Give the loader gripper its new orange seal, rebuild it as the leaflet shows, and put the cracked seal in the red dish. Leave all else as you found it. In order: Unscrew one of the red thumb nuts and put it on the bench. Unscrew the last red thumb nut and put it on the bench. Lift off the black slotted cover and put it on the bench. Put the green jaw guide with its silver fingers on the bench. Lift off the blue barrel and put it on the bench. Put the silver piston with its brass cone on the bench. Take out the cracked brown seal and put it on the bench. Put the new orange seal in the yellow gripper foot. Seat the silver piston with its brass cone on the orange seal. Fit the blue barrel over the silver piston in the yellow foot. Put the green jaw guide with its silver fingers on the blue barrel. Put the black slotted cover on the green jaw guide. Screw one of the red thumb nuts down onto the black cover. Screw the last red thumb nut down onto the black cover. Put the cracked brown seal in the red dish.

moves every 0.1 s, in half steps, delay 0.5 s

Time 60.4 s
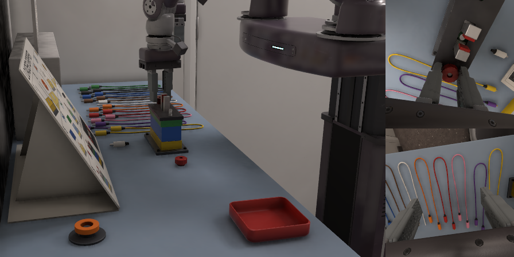C517 R485553623500600500534500406094e513434606 L479578564500600500416500446027e518469537

L499498498499390503500
L501498497501392502500
L501498497501390502500
L501498497500390500500
L501498497500390500500
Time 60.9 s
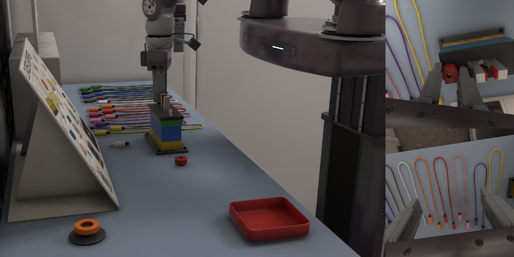C517 R485553623500600500534500406094e513434606 L479578564501600500504500400027e518470537

L501498497499390503500
L501498497499390503500
L501498497500390500500
L501498497500390500500
L502498499499398503500
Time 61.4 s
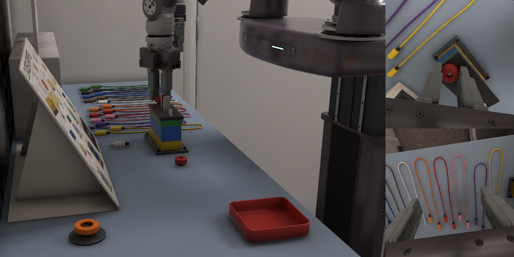C517 R485553623500600500534500406094e513434605 L479578564501600500588499452027e518469537

L502498499499436503500
L502498499500478500500
hold
hold
L503498496500500500510
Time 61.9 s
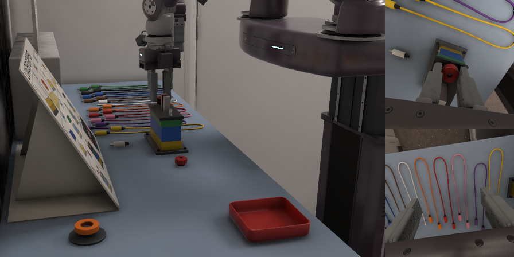C517 R485553623500600500534500406094e513434605 L479578564500600500586499551027e518469536

L503498496500500500505
L502498499500508500500
L502498499500546500500
L502498499500588500500
L502498499500606500500
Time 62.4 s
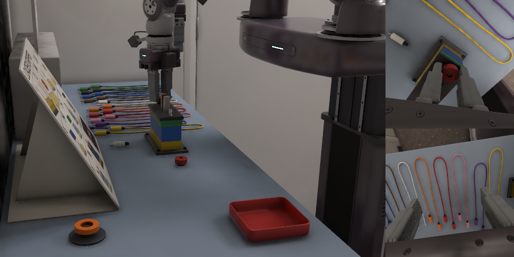C517 R485553623500600500534500406094e513434605 L479578564500600500575500566030e519469537

L502498499500610500500
L502500499502610499500
L502498499502610499500
L501498497500610500500
L502498499500610500500
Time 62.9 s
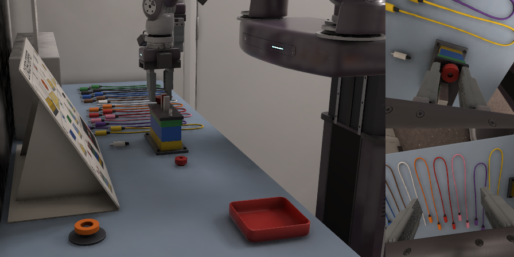C517 R485553623500600500534500406094e513434605 L479578564500600500596500527032e519469537

L502498499500610500500
L502498499500610500500
L502498499500608500500
L502498499499608498500
L504498498499610498500
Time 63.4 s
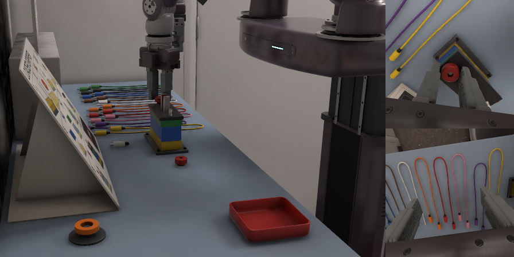C517 R485553623500600500534500406094e513434605 L479578564500600500573500431032e518469536

L504500498500610500500
L504500500500610500500
L503498501500610500500
L502496499500608500500
L502498499500608500500
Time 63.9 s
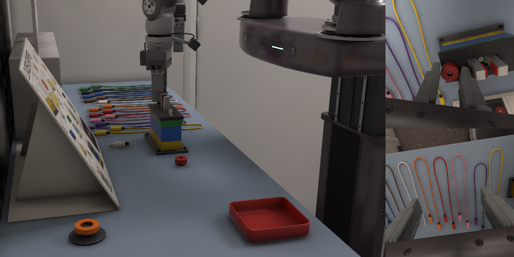C517 R485553623500600500534500406094e513434605 L479578564500600500478500403032e518470537

L504498498500610500500
L504498498500610500500
L504498498500612500500
L502498499500610500500
L502498499500610500500
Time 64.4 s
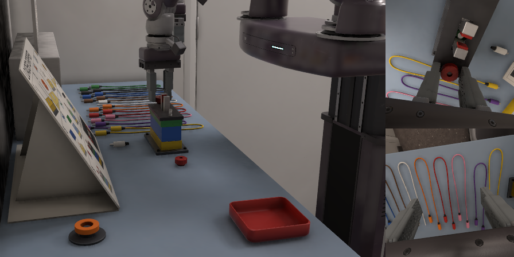C517 R485553623500600500534500406094e513434605 L479578564500600500405500469032e519469537

L504498498500608500500
L504498498500608500500
L502498499500610500500
L501498497500610500500
L503498496500602500500
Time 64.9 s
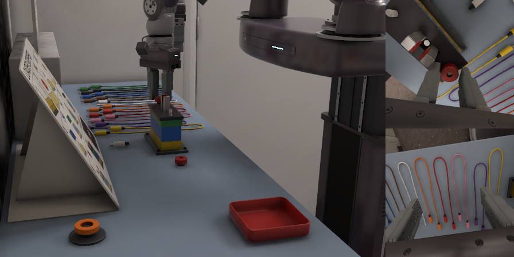C517 R485553623500600500534500406094e513434605 L479578564500600500425500567032e519469537

L504498498500564500500
hold
hold
L502500499500500500492
hold
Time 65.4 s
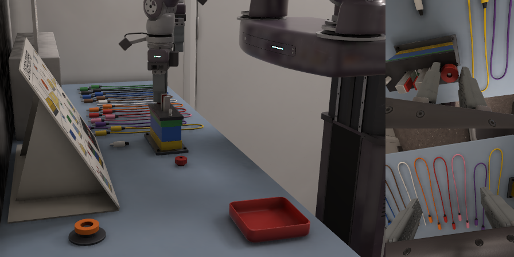C517 R485553623500600500534500406094e513434605 L479578564500600500518500598032e519469537

hold
L502498499
L502498499500492500500
L502498499500454500496
L502498499501412502500
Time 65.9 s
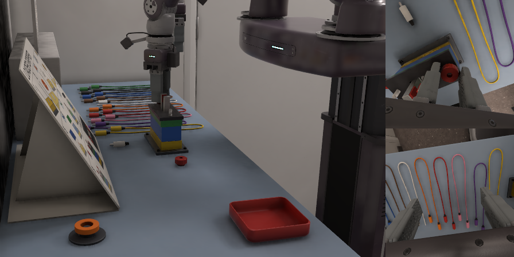C517 R485553623500600500534500406094e513434605 L479578564500600500537500593027e519469537

L502498499501394502500
L502498499500392500500
L502498499500390500500
L502498499501390502500
L500498500501390502500
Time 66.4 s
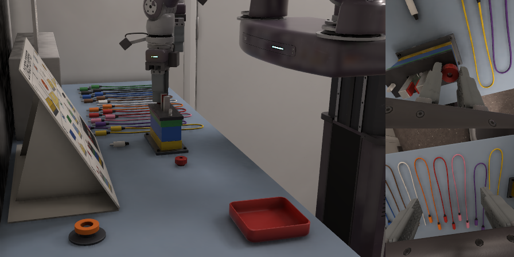C517 R485553623500600500534500406094e513434605 L479578564500600500514500599027e519469537

L500498500500390500500
L500498500500390500500
L500498500501390502500
L500498500501390502500
L500498500500390500500
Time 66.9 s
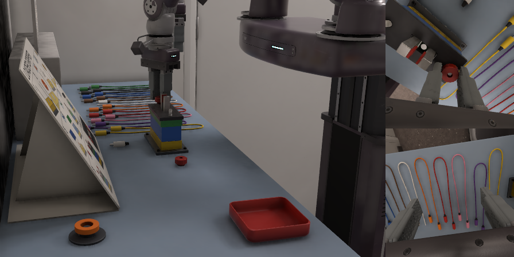C517 R485553623500600500534500406094e513434605 L479578564500600500422500563027e519469537

L500498500500390500500
L499498498501390502500
L499498498501390502500
L501498497500392500500
L501498497498390501500
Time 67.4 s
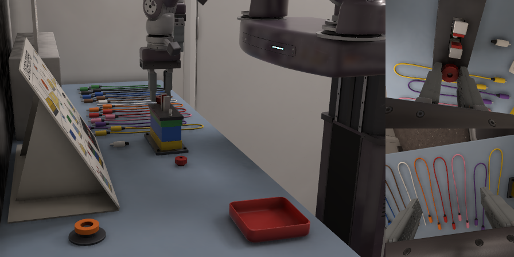C517 R485553623500600500534500406094e513434606 L479578564500600500406500465027e519470537

L501498497498390501500
L501498497501388502500
L501498497501390502500
L501498497499390503500
L501498497500392500500
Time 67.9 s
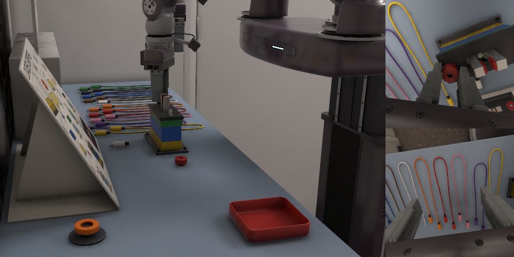C517 R485553623500600500534500406094e513434606 L479578564501600500482500402027e519470536

L502498499500392500500
L502498499501390502500
L502498499499390503500
L502498499498388501500
L502498499500390500500
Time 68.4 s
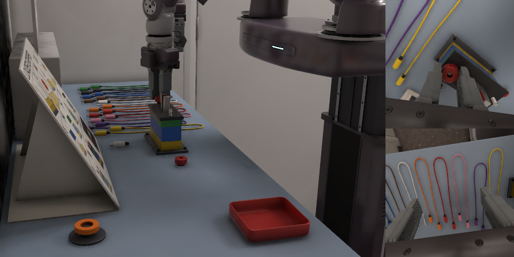C517 R485553623500600500534500406094e513434605 L479578564500600500576500435027e519470536

L502498499501398502500
L502498499501436502500
hold
L502498499500496500500
hold
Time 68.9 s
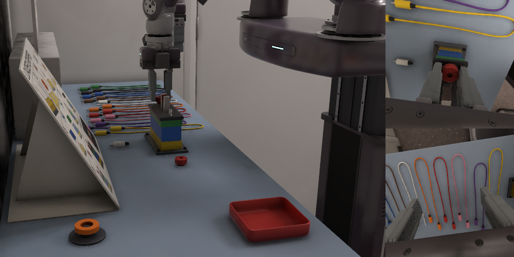C517 R485553623500600500534500406094e513434605 L479578564501600500595500532027e519469536

hold
L502498499500500500510
L502498499500500500505
L504498498500508500500
L503498496500546500500
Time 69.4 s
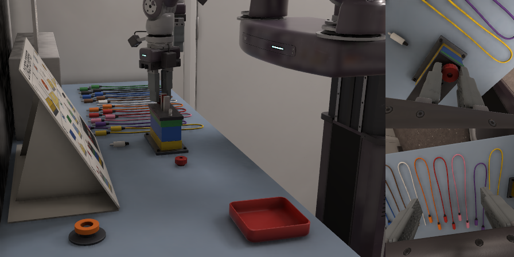C517 R485553623500600500534500406094e513434605 L479578564500600500575499566027e519469536

L501498497500588500500
L502498499500606500500
L502498499500610500500
L502498499500610500500
L502498499500608500500
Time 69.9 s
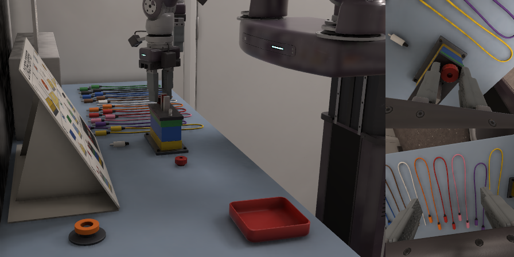C517 R485553623500600500534500406094e513434605 L479578564500600500580499561032e519469536

L502498499502610499500
L502498499502610499500
L501500497500608500500
L502500499500608500500
L502498499500610500500
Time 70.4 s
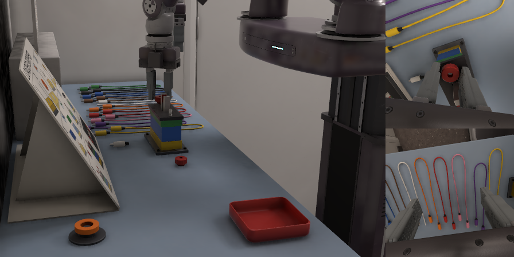C517 R485553623500600500534500406094e513434605 L479577564500600500594500466032e519469536

L502498499500610500500
L504498498500610500500
L504498500499610498500
L503498501500610500500
L502498499500610500500
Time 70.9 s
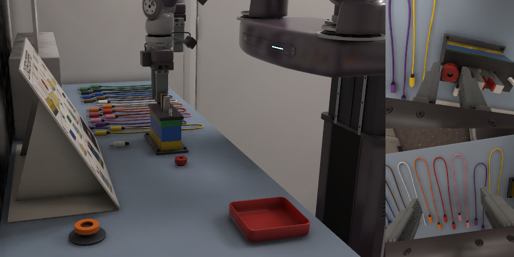C517 R485553623500600500534500406094e513434605 L479578564500600500519500402032e519470536

L504498498500608500500
L502498499500610500500
L502498499500610500500
L504498498500610500500
L504498498500610500500
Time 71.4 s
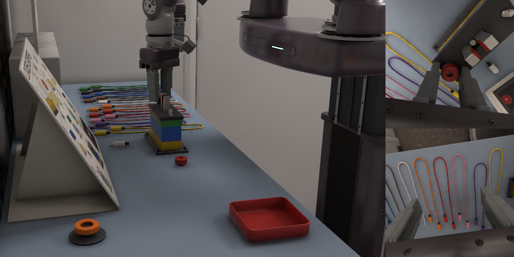C517 R485553623500600500534500406094e513434605 L479578564500600500425500434032e519470536

L504498498500610500500
L504498498500610500500
L504498498500610500500
L502498499500608500500
L502498499500610500500
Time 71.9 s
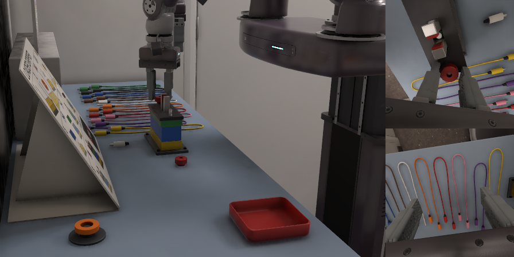C517 R485553623500600500534500406094e513434605 L479578564500600500405500531032e519469536

L504498498500610500500
L503498496502602499500
L501498497502562499500
L502498499500522500500
hold
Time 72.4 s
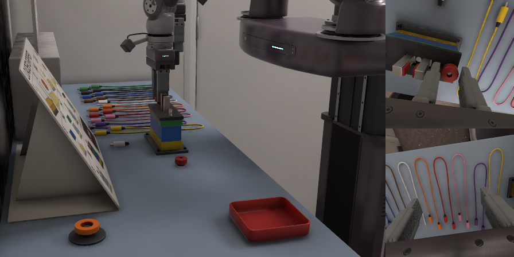C517 R485553623500600500534500406094e513434605 L479577564500600500478500597032e519469537

L502498499501500502492
hold
L504498498500492500500
L504498498500456500500
L504498498500418500496
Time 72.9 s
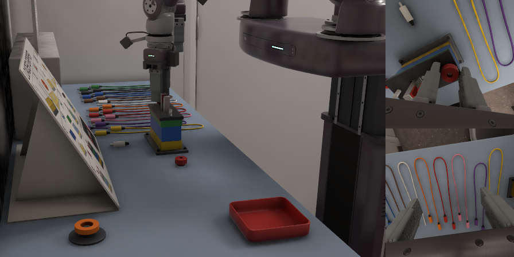C517 R485553623500600500534500406094e513434605 L479577564500600500537500593032e519469536

L502498499500400500500
L502498499500396500500
L502498499500396500500
L503498501500396500500
L503498501498398501500
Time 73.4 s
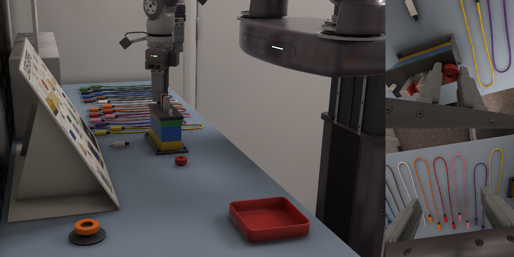C517 R485553623500600500534500406094e513434605 L479577564500600500515500599027e519469536

L503498501498398501500
L502498499501396502500
L500496500501396502500
L500496500500398500500
L500496500501398502500
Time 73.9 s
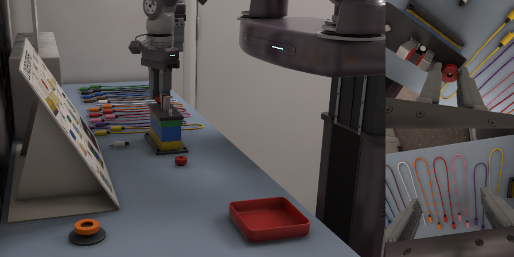C517 R485553623500600500534500406094e513434605 L479577564500600500427500568027e519469536

L500496500501396502500
L500496500501396502500
L500496500501398502500
L500496500501396502500
L499496498501396502500
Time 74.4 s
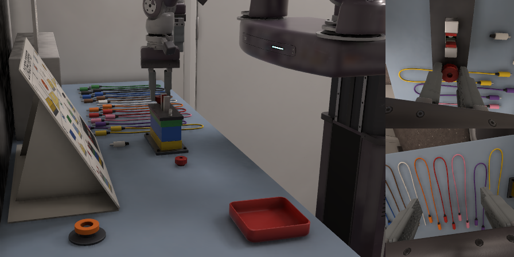C517 R485553623500600500534500406094e513434605 L479577564500600499402500478027e519470536

L499496498501398502500
L499496498500398500500
L499496498500396500500
L501496497499396503500
L501496497499404503500
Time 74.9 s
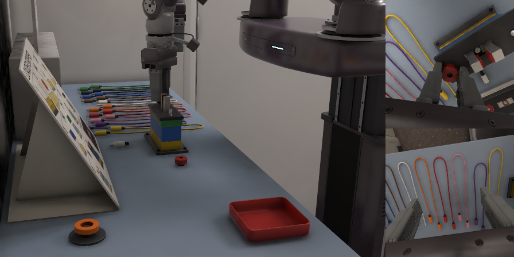C517 R485553623500600500534500406094e513434605 L479577564501600500464500407027e519469536

L501498497501440502500
L501498497500478500500
hold
hold
L501480497
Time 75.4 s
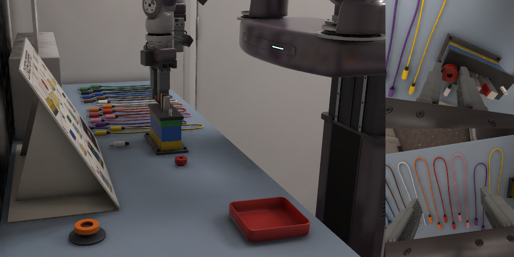C517 R485553623500600500534500406094e513434605 L479577564500600500556500417027e519469536

L501462497
L506450499
L512450501500506500500
L519466506500530500500
L524488508499556498500
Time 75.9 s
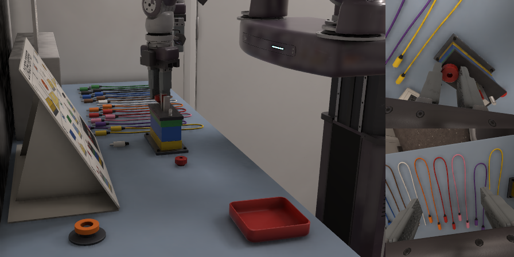C517 R485553623500600500534500406094e513434605 L479576564501600500570499429027e519469536

L529504512499570498500
L533510512500574500500
L536514513500574500500
L536514513500574500500
Re500500500 L536514513500574500500e508498519
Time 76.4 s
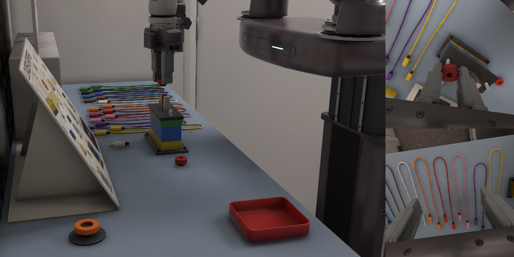C517 R485553623500600500534500406094e513434605 L481566565500600500559500419027e523461534

L534512514502574499500
L534514514501574497500
L536516513500574500500
L533516512500574500500
L530520509500570500500
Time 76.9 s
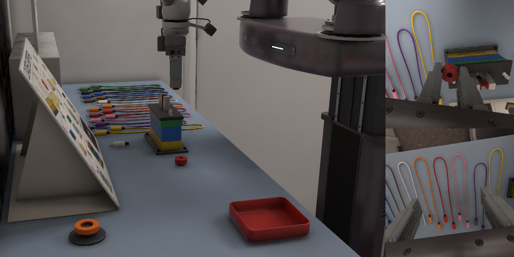C517 R485553623500600500534500406094e513434605 L490570569500600500493500400027e526461538

L523540506500550500500
L516564505500528500500
L509584504
L503592501503502501500
L500576500503500501500
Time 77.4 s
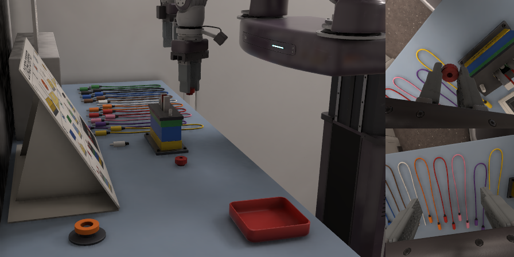C517 R485553623500600500534500406094e513434605 L498574573500600500430500428027e529461542

L501552497
L501532497
L502520499
L502508499
hold
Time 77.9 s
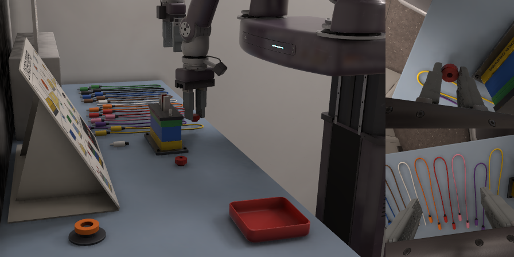C517 R485553623500600500534500406094e513434605 L501594574501600499418500443027e527475548

hold
L502500499500500500519
hold
hold
hold
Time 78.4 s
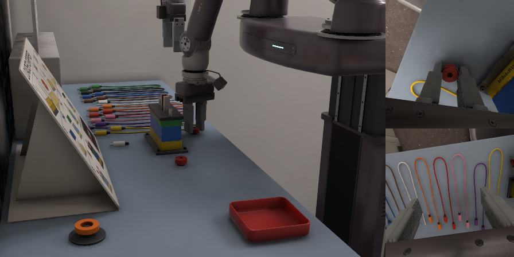C517 R485553623500600500534500406094e513434605 L501601574500600500418500443027e525482549

L501486497
L501466497
L502444499
L502424499
L500414496
L494412489500502500500
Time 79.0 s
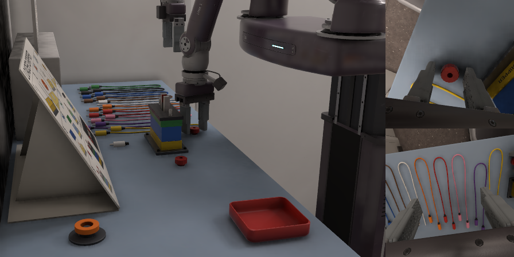C517 R485553623500600500534500406094e513434605 L501601574500600500418500443046e525483549

L482420474500510500510
L462430450499520498500
L446446431497528499511
L438466420497534499500
L440492425500532500505
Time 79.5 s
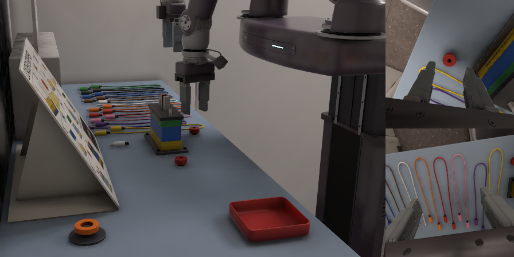C517 R485553623500600500534500406094e513434605 L501585574500600500418500443046e528469546

L453518441500524500500
L471540461498516501500
L489556483
L497554495
L504538498
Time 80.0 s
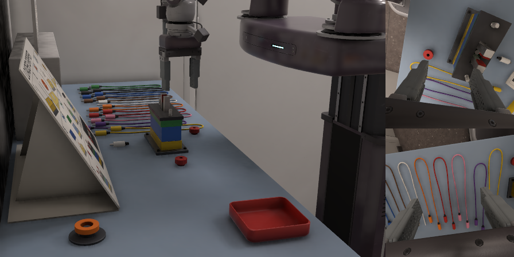C517 R485553623500600500534500406094e513434605 L490569560500600500408500460067e526457534

L504518498
L504508498
hold
L502500499
L502498499500500500482
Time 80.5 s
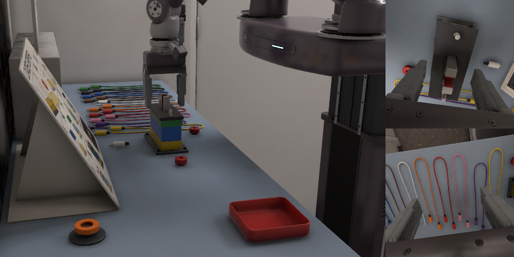C517 R485553623500600500534500406094e513434605 L483579551500600500404500472072e518465531

hold
hold
hold
L502498499500500500495
hold
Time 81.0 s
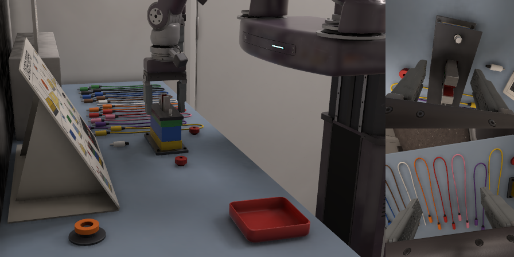C517 R485553623500600500534500406094e513434605 L483582551500600500404500472072e517467531

hold
L502482499
L502462499
L502448499
L503444496
L503444496
L502448490
L498462467
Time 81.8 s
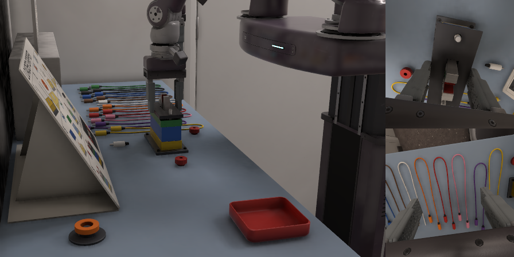C517 R485553623500600500534500406094e513434605 L483580551500600500404500472058e518466531

L497480438
L494498415
L493510404
L493522400
L494532402
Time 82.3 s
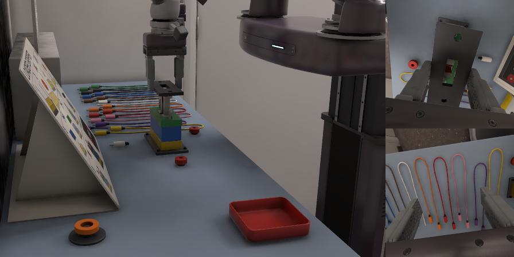C517 R485553623500600500534500406094e513434605 L483566550500600500404500472058e522456528

L495544408
L495554412
L494560415
L495560417
L494562415
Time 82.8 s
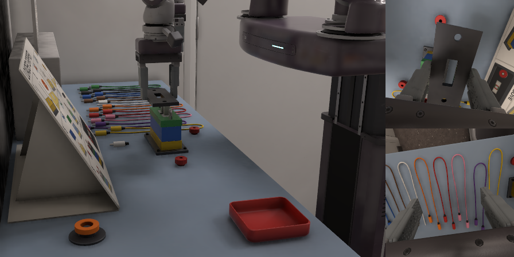C517 R485553623500600500534500406094e513434605 L480569526500600501404500472058e520453515

L494560415
L497560420
L496558432
L498550458
L500542482
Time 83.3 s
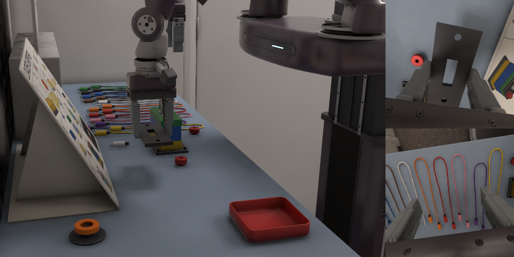C517 R485553623500600500534500406094e513434606 L478584503501600500404501472058e512463502

L502530495
L502520499
hold
hold
hold
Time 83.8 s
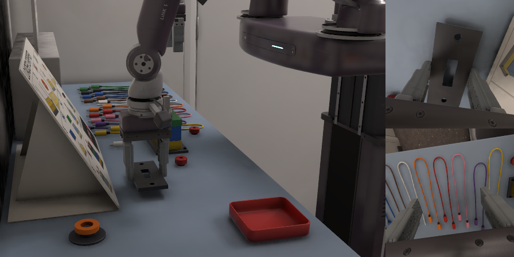C517 R485553623500600500534500406094e513434606 L477599487500600500404500472058e506477490

hold
L502500499
L502498499500500500514
hold
hold
hold
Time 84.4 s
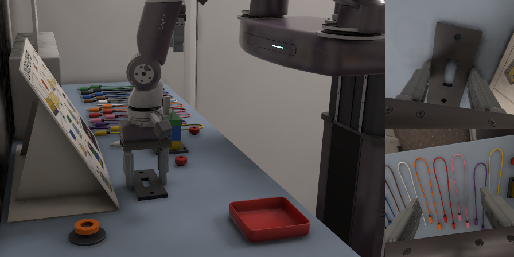C517 R485553623500600500534500406094e513434606 L477603487500600500404500472058e505481490

L503494501
L503478505
L506460515
L507448544
L509444574
L512444591
